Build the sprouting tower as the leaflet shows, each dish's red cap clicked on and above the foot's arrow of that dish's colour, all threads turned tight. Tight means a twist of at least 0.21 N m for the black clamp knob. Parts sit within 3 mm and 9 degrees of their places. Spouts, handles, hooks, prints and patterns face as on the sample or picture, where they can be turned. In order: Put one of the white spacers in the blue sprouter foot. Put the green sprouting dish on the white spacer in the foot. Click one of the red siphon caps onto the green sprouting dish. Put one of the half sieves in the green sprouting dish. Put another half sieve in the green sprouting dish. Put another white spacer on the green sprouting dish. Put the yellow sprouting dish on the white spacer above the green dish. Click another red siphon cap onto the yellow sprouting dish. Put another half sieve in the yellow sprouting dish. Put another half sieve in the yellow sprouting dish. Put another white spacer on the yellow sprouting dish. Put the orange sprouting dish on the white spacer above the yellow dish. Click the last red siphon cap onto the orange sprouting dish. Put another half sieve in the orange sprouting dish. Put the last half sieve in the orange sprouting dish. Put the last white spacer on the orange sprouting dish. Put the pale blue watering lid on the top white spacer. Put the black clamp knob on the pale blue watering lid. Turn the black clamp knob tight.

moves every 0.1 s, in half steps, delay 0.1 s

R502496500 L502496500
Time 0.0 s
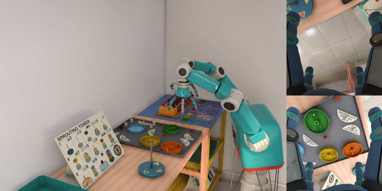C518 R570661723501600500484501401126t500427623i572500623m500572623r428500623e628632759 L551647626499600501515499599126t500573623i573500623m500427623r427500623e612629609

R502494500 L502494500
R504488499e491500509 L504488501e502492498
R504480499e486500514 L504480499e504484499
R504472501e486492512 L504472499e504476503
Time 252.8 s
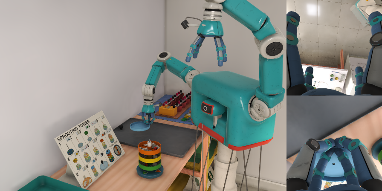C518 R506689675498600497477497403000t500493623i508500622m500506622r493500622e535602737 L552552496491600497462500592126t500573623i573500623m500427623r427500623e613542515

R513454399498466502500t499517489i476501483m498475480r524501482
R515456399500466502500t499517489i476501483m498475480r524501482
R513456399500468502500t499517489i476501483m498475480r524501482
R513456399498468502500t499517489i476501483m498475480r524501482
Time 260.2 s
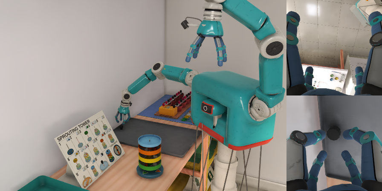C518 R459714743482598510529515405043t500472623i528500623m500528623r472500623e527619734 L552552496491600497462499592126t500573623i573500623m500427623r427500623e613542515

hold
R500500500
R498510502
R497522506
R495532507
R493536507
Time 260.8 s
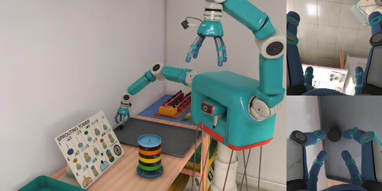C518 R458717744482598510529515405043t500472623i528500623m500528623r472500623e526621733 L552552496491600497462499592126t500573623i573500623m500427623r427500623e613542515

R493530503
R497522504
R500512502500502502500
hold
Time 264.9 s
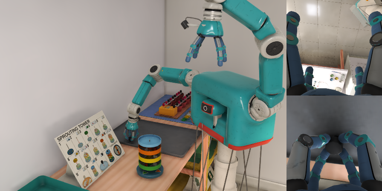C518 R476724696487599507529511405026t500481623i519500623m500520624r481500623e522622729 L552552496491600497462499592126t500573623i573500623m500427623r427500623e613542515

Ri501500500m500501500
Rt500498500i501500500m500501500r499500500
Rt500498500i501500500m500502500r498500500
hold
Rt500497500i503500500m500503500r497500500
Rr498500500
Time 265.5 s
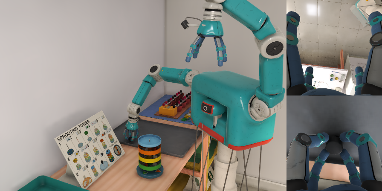C518 R476724696487599507529511405034t500477624i523500624m500524624r477500623e522622729 L552552496491600497461499592126t500573623i573500623m500427623r427500623e613542515

Rm500501499
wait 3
R502488500
R502476500
R502468498
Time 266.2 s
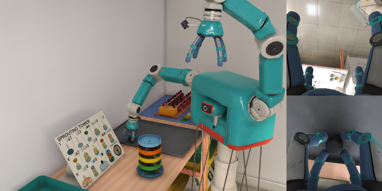C518 R476723696487599507529511405035t500476624i524500624m500524623r476500623e522622729 L552552496491600497462499592126t500573623i573500623m500427623r427500623e613542515

R505464497t500496499i503500499m500503500r496500500
R502464498498500498500i504500499m500504500r495500500
R502470502497498493500r496500500
R497480504494494487500i502500500
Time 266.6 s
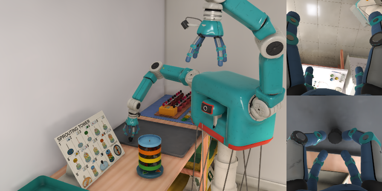C518 R477716695488599506529510405041t500473623i527500623m500527623r473500623e524617731 L552552496491600497461499592126t500573623i573500623m500427623r427500623e613542515

R493488503490490482500
R496494499492490485500
R498496500495494491500
R500498500497498495500
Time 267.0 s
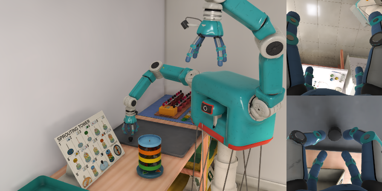C518 R476714696499600501536501407043t500472623i528500623m500528623r472500623e523617730 L552552496491600497462500592126t500573623i573500623m500427623r427500623e613542515

hold
hold
hold
R500510502
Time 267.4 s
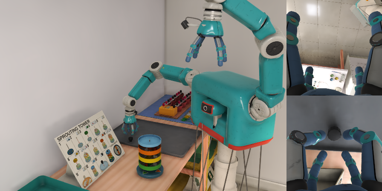C518 R476714696500600500536500407043t500472623i528500623m500528623r472500623e523617730 L552552496491600497462499592126t500573623i573500623m500427623r427500623e613542515

R500524502502500500500
R502534502
R500536500
R500532500
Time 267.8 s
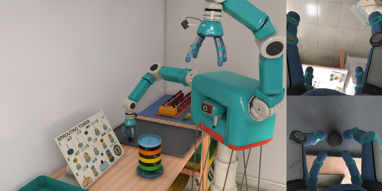C518 R476720696500600500536500407043t500472623i528500623m500528623r472500623e522620729 L552552496491600497462499592126t500573623i573500623m500427623r427500623e613542515

R502524500e491510491
R502512500
hold
hold
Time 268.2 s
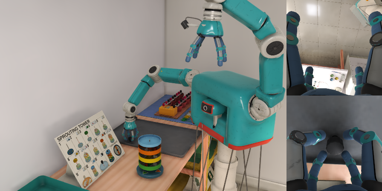C518 R476725696500600500536500407043t500472623i528500623m500528623r472500623e520623727 L552552496491600497462499592126t500573623i573500623m500427623r427500623e613541515

Rt500503500i497500500m500496500r504500500
Ri496500500m500495500r505500500
Rt500504500i496500500r505500500
Rt500504500i496500500m500495500r505500500
Ri496500500m500495500r505500500
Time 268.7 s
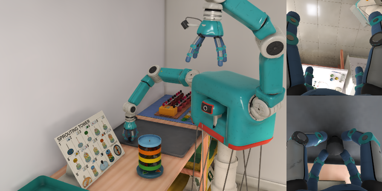C518 R476725696500600500536500407035t500476623i525500623m500524623r476500623e520623727 L552552496491600497461499592126t500573623i573500623m500427623r427500623e613541515

Rt500504500i496500500m500495500r505500500
Rt500504501i496500500m500495500r505500500
Ri496500500m500495500r505500500
Rt500502499i496500498m500495498r505500498
Rt500508495i487500494m500486493r514500493
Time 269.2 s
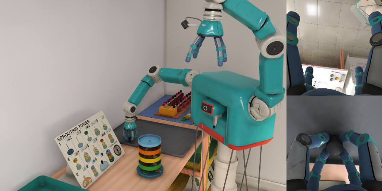C518 R476725696500600500536500407027t500480624i521500623m500520624r481500624e520623727 L552552496491600497461499592126t500573623i573500623m500427623r427500623e613541515

Rt500514492i478500488m500478487r522500487
Rt500516491i477500487m500477486r523500486
Rt500515492
Rm500478487
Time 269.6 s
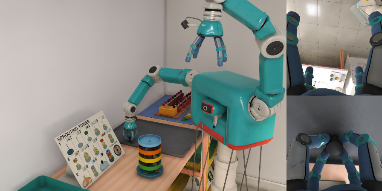C518 R476725696500600500536500407024t500481622i519500622m500518622r483500622e520623727 L552552496491600497461499592126t500573623i573500623m500427623r427500623e613541515

Ri478500488
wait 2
R500484500
R502466500
R503444494500498500500
R509432481500492500500
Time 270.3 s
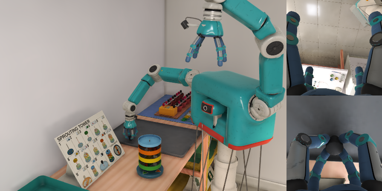C518 R476722696500600500536500407024t500481622i519500622m500518622r483500622e521621728 L552552496491600497462500592126t500573623i573500623m500427623r427500623e613541515

R516430458500482500500
R521436436500472500500
R525440425500466500500
R528438417500464500500
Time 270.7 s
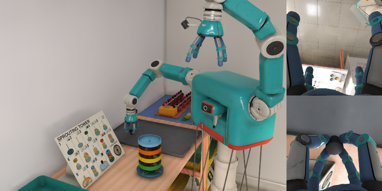C518 R479708687500600500548501412024t500481622i519500622m500518622r483500622e522614729 L552552496491600497461500592126t500573623i573500623m500427623r427500623e613541515

R531438416500464498500
R531438416500462498500
R530440418498462500500
R531438416498464500500e472486468
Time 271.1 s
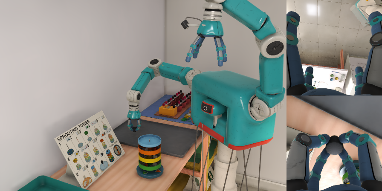C518 R485695669500600501570501429024t500481622i519500622m500518622r483500622e519612726 L552552496491600497461500592126t500573623i573500623m500427623r427500623e613541515

R531438416500464498500
R528440417500464500500
R528442417500464500500
R531442416500462500500
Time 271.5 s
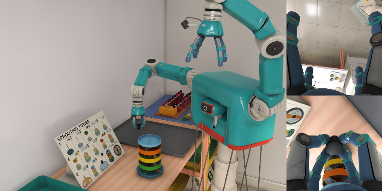C518 R491682651500600500587500451024t500481622i519500622m500518622r483500622e512609718 L552552496491600497462499592126t500573623i573500623m500427623r427500623e613542515

R531450414500462498500
R531458412500464500500
R532470408500464500500e464496418
R532480406498464500500e468496412
